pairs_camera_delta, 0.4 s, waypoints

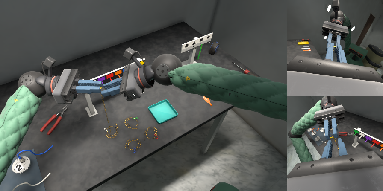R -118 -18 661, -88 26 40, 7 -76 65, 20. L -144 -27 647, 100 3 -8, -8 75 -66, 11. Camera 845, 0 -65 -76

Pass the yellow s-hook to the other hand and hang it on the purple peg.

R: position x=-10 y=+3 z=+4 rotation rx=+0.0 ry=+0.0 rz=+0.1 | L: grip=-2
